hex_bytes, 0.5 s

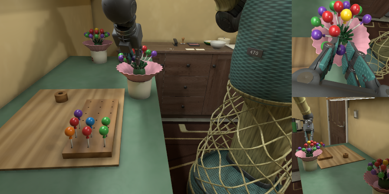R -40 185 674, 12 75 65, 98 3 -22, 20. Camera 380, 1 46 89, 100 -2 0

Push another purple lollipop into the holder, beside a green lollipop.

80E73C8196548149EBE4D
